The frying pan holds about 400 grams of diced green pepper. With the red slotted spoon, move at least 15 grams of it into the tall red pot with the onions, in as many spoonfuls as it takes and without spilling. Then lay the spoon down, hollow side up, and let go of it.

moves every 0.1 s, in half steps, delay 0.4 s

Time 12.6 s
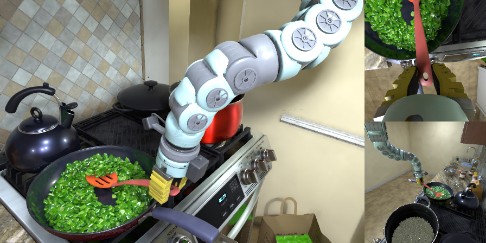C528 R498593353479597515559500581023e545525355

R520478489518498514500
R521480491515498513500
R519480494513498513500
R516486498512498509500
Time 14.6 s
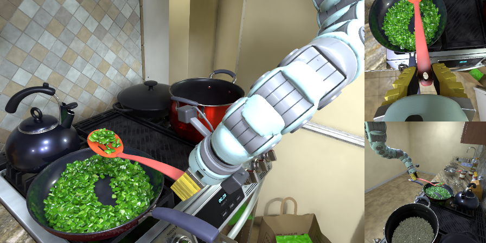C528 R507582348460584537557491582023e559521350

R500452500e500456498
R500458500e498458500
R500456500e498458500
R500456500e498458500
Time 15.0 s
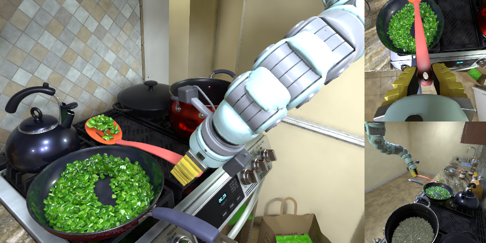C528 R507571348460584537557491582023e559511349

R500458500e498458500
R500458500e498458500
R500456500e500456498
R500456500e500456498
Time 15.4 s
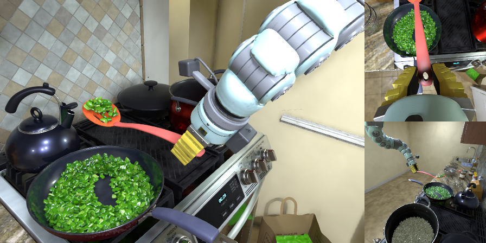C528 R507561348460584537557491582023e559501349

R500460500e498460500
R500470500e494464501
R500482500e496476501
hold
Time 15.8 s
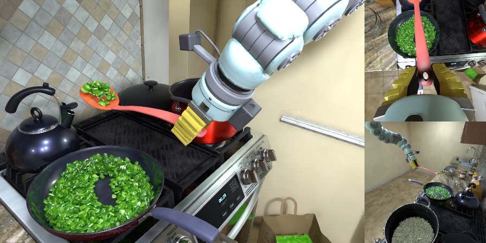C528 R507552348460584537557491582023e559492349

hold
hold
Re497508507
Re495512513
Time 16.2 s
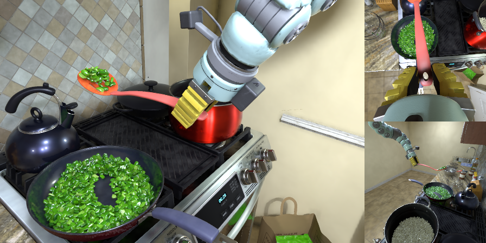C528 R507546348460584537557491582023e558486350

R500498500e491516516
R500500500500502500500e490514519
Re488514517
R500498500e486512518
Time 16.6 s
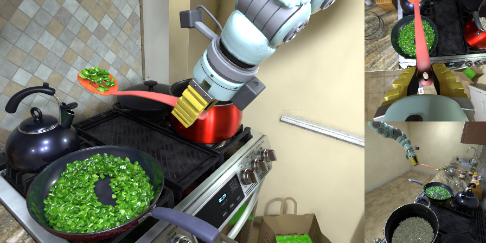C528 R507547348460584537557491582023e558488351

Re486510520
Re482508519
R502500500e479508517
Re479506517
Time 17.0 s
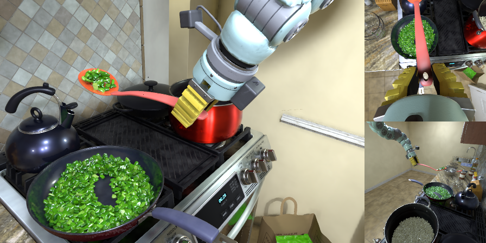C528 R507547348460584537557491581023e556491355

Re479504515
Re477502516
R500500500e474500514
R500500500e474496512
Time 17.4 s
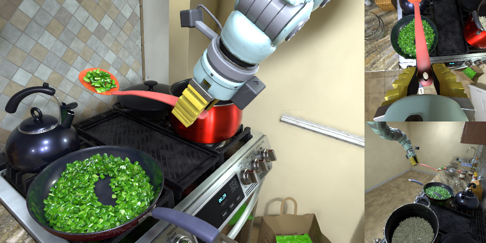C528 R507546348460584537557492582023e552492359

Re474494510
Re473492508
Re473492508
Re475490506
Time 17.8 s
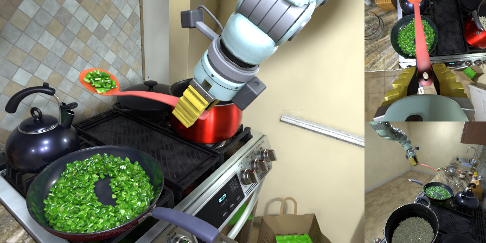C528 R507546348460584537557491582023e546492363

R500500502500502500500
R504500507498504498500
R508504517495508497500e495500522
R510506526491512498500e495500534
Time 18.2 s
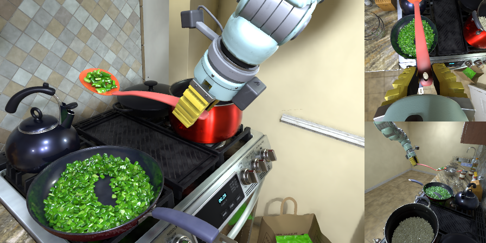C528 R507546348460584537557491582023e541490365

R513510538489514496500
R513512546487518495500
R513510550486520493500
R514510554486518493500
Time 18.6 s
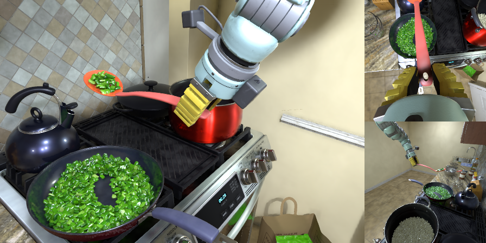C528 R508547350463586536560493580023e540490369

R515510558485518495500
R518510562487518495500
R520508563490518494500
R525506564491516496500
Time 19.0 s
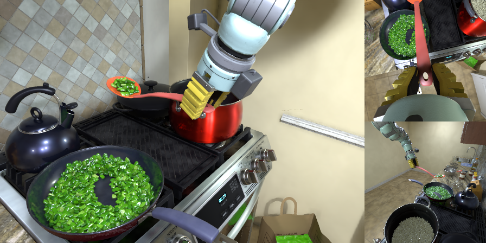C528 R512549360472591531570497571023e542491381

R527504566493514497500e530488561
R534506570495514497500e532486560
R534504566496514499500
R538504567498514498500
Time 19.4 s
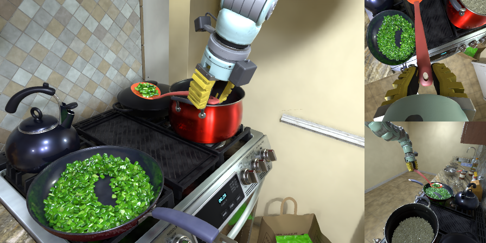C528 R516551373479595525579501562023e548490395

R538502569500512500500
R541502571500512498500e541474546
R540502569501508494500e530472540
R542504568503502487500e519468537
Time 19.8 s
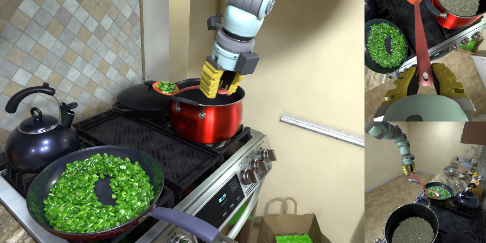C528 R523551387484596522585502553023e556486407

R540504561508492480500
R533504546509486475500
R530504534510482471500
R527504531511480469500
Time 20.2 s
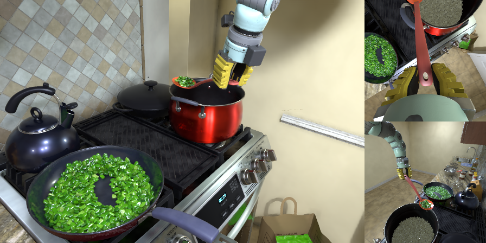C528 R533552402489597523588499547023e563480416

R523502530510478471500
R523502530510478471500
R523502530512480471500
R522500526512478471500
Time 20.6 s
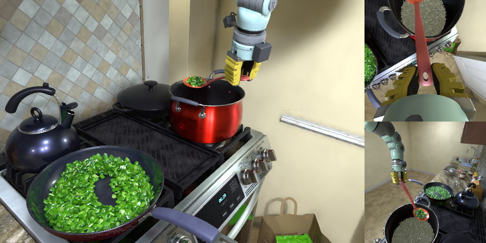C528 R540553412505596528580479556023e560478419

R522498526512476473500e473506500
R523500528511476475500e480508501
R522500526511476475500e484508500
R521498522513474477500e485508497
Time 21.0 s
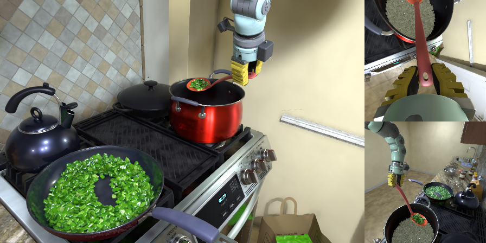C528 R545554418521591537563459566023e555479420

R519496522514472478500e491510496
R517496523512472479500
R517496523512472479500
R516494525512472479500
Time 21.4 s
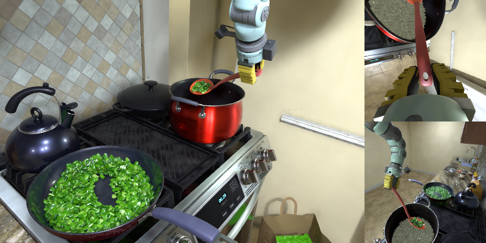C528 R550554424530582549541443571023e551481420

R514494526512472479500
R512492526514472478500
R510490526514472478500
R508490525512472479500
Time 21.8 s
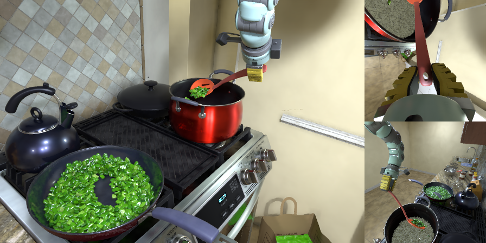C528 R554553430530572562515432572023e551484419

R507492521510476481500
R504492516509484486500
R502494508505492493500
R500498502502496498500
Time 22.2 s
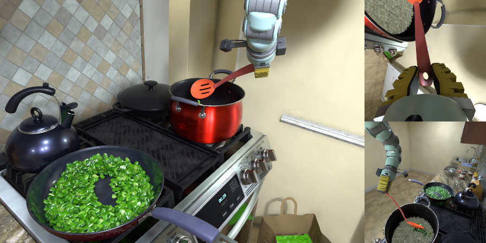C528 R556551435526562574488426566023e551486418

hold
hold
hold
R497498495498506502500
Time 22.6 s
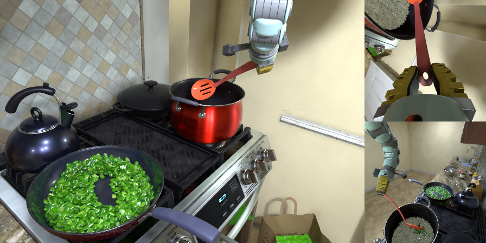C528 R557550438522556580475424560023e551487418

R493496487495512505500
R484492477492520510500
R479488472491528514500e479476499
R474486469489532517500e475472499
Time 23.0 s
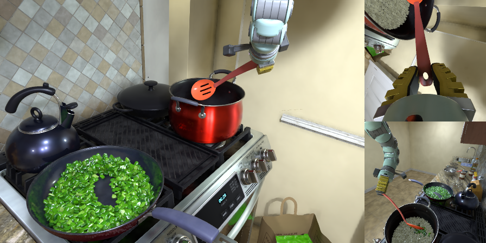C528 R557550438523556579476424561023e551487418

R470486468489532517500
R468484468489534517500
R467482471489534517500
R467480473491532516500
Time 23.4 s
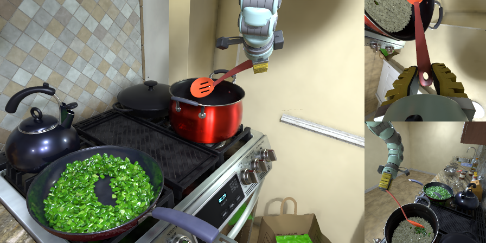C528 R553547432532564570495428569023e547482418

R465480471491532516500e498482498
R464478475489534515500e506492499
R462478478489534515500e510498498
R460478478489532517500e505502497
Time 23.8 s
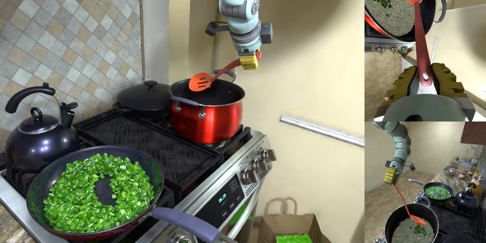C528 R546544425539573555522434572023e544476417

R459480474490530519500e500498498
R466484469491526523500
R468494460490520527500
R476506450491514533500
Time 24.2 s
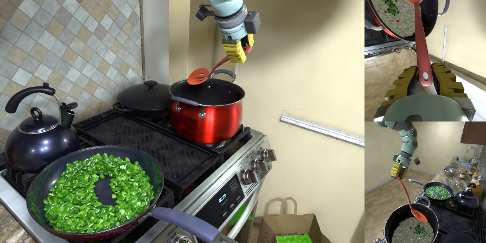C528 R537539419542582538547444569023e545475417

R481514443492508537500
R484520438492504537500
R480522437492504539500
R480524439492504539500
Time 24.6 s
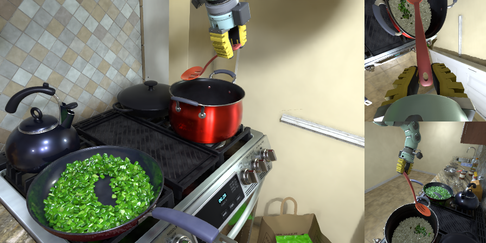C528 R530537410529592526567461563023e547475416

R475522434492504539500e509516484
R469514425489504533500e494516481
R462504416484504528500e488520474
R457486411479502517500e478516468
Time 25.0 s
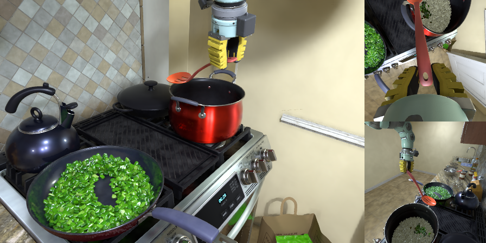C528 R526542397504598521577484562023e554478412

R456470414477500505500e467508464
R455460418475500499500e461504462
R455458420477502497500e456502461
R454460422476500495500
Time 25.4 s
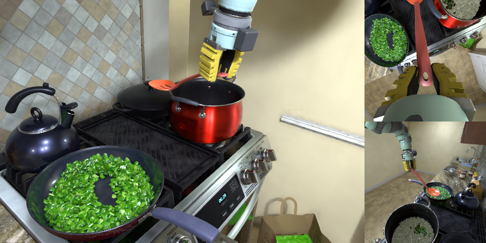C528 R519542380485598510580506559023e551482406

R452462423477500497500
R454462424477500497500
R455462426475500498500
R453464429474500496500
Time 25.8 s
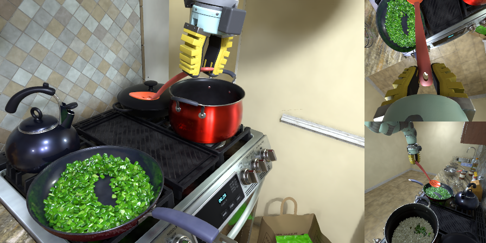C528 R508534363487599492581515557023e541483397

R453466429476500495500e450490462
R453466429477500497500e451488464
R455470436477502497500
R460472443479500499500
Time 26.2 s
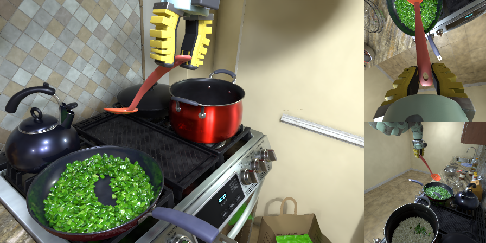C528 R498526346490596474582523553023e531482388

R467478452484500500500
R476486468488500501500
R486492483492502500500
R492496494
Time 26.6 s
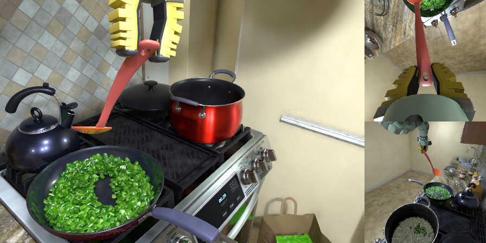C528 R488519332493591458583529548023e521480380

hold
hold
hold
hold
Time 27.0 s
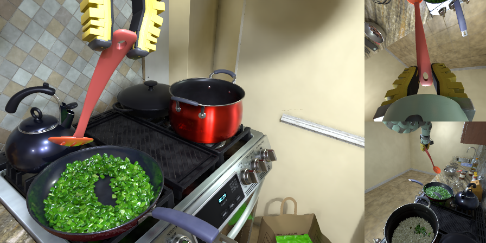C528 R484517327493588453583531546023e518479377

hold
R500508500
R500518500e498516502
R502532500e498532502
R502542500e500542502
R500550500e502546500
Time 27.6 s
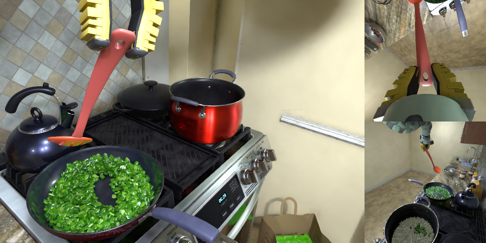C528 R484517327493588453583532546023e519480377

R500550500e502546500
R500544500e500544500
R500542500e500544500
R500546500e500544500
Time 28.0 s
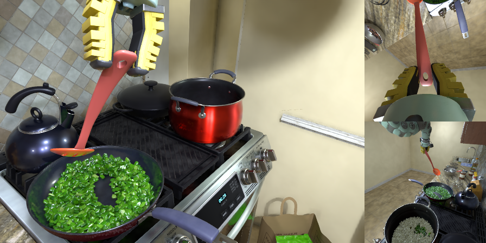C528 R484525327493588453583531546023e519488377

R500542500e500542500
R500540500e500542500
R500542500e500544500
R500544500e500544500
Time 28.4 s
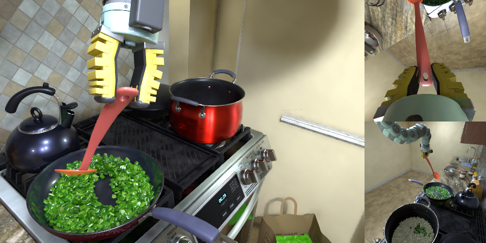C528 R485536327493588453583531546023e519498377

R500542500e500542500
R500540500e500540500
R500536500e500540500
R500528500e498538498
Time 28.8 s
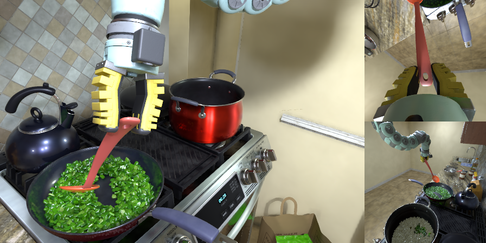C528 R485545327493588453583531546023e519507377

R500516500e498522500
hold
R498500500
hold
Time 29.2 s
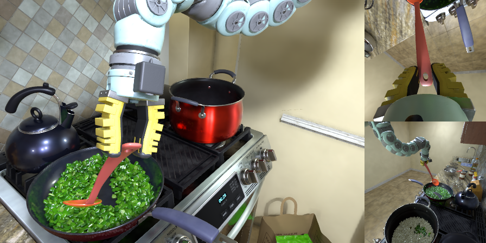C528 R485553327493588453583531546023e519516377

hold
R500510500500498498500
R498520502500496498500
R497530507500496498500
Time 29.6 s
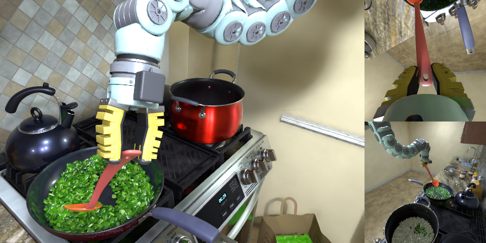C528 R484554327493588453583531546023e518516377

R495536513500496498500
R492534518
R489528523502500502500
R488522529
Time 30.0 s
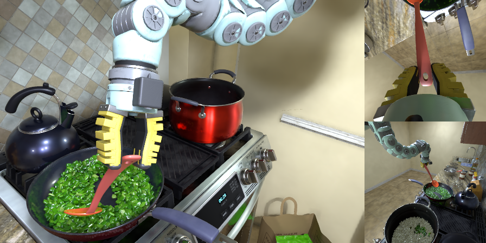C528 R484558328495588452583530548023e518518377

R485516534502498500500
R484510537502498500500
R484506537504500501500
R486506536
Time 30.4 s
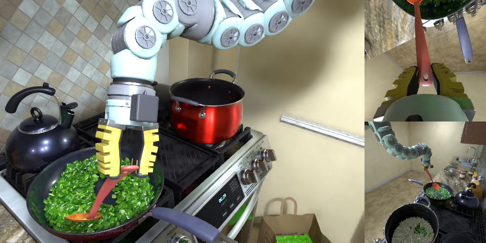C528 R482564332496588453582530549023e518519380

R485506534502498500500
R487508534504496501500
R489510533506496501500
R491512531509496502500
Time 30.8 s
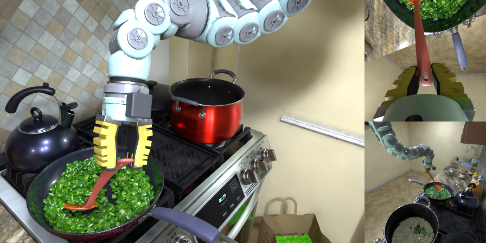C528 R478566340495589454581530550023e516519384

R494518526513494503500
R503528514520490506500
R511538504527488508500
R518546496531486509500
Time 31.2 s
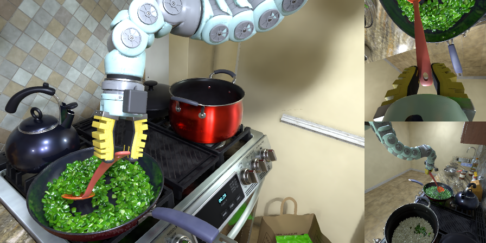C528 R476568347495591458579529555023e515518387

R521550491533484509500
R524554488535486509500
R526554486535488510500
R523554484534490513500
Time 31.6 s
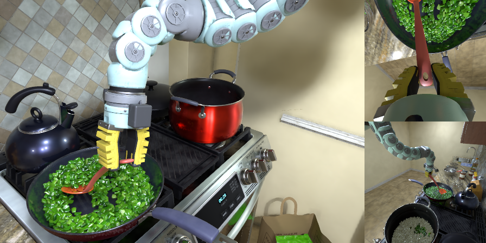C528 R478576348493596475571523566023e516519382

R524554486534490513500
R523536483532492513500
R522514481527494512500
R518494481521496512500
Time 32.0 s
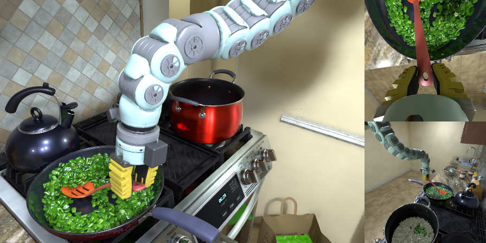C528 R483588346486599499563509577023e520523370

R519484483517498512500
R524482490515498511500
R532482495515498511500
R538482504515500511500e528504504
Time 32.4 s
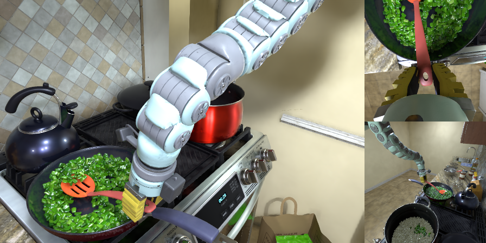C528 R487592342476595518558499581023e525524358

R539480501513500511500
R539482508515498511500
R536482504514498509500
R528488504512500506500
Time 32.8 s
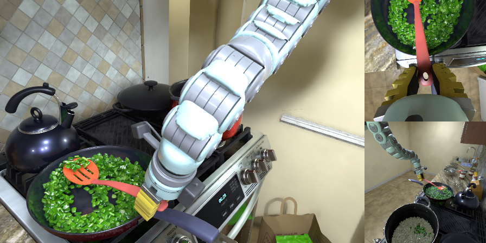C528 R493588341468590528557495582023e532525358

R519492502507500505500
hold
R502500502
hold
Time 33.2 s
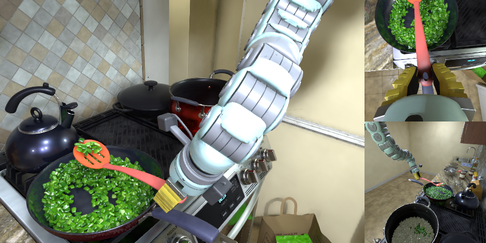C528 R501584342461585536557492582023e538526358

hold
hold
hold
hold
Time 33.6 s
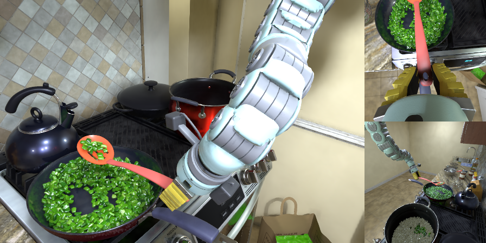C528 R502583342460584537557491582023e538526358

R500494500
R500482500e500484500
R498470502e500468500
R498458500e500458498
R500450500e498456502
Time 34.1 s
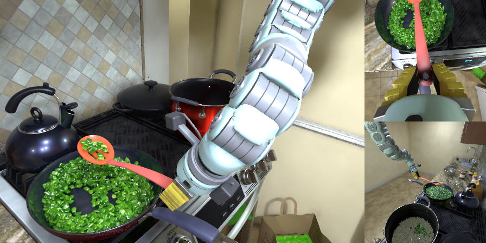C528 R502583342460584537557491582023e538526358

R500450500e498456502
R500456500e500458498
R502456498e502458498
R500460498e502460498
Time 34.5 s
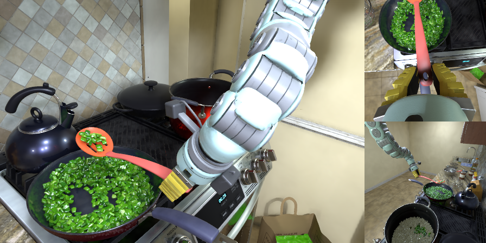C528 R502576343460584537557491582023e538518359

R500462498e500460498
R500460498e500460498
R500460500e500460500
R500460500e500460500
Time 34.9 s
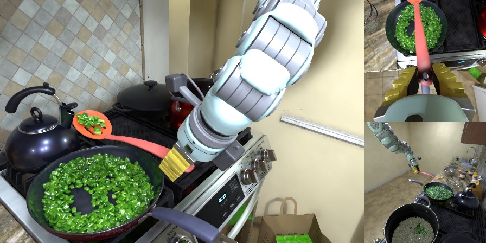C528 R502565343460584537557491582023e538509359

R500458500e500460500
R500460500e502460500
R500462500e502460498
R500466500e502460498
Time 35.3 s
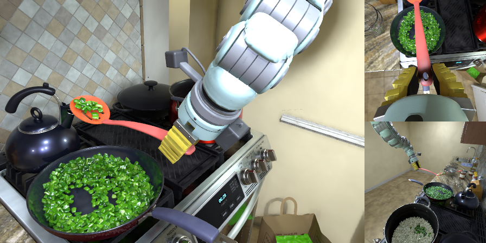C528 R502557343460584537557491582023e538500359

R500474500e501466496
Re502482498
R500496502
hold
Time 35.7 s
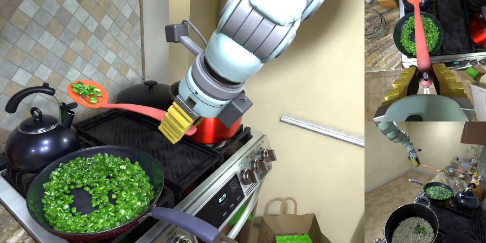C528 R502548342460584537557491582023e538491358

hold
hold
R503500505500502500500
R507502513498504498500
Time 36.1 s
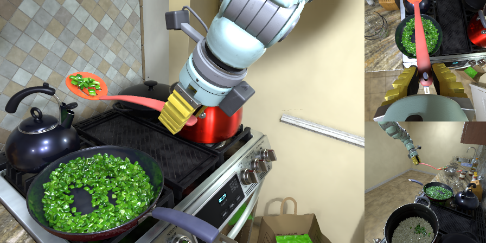C528 R502546343460584537557491582023e538489358

R512506526493508497500
R516506535491512496500
R523510546489516496500
R523512554487518495500
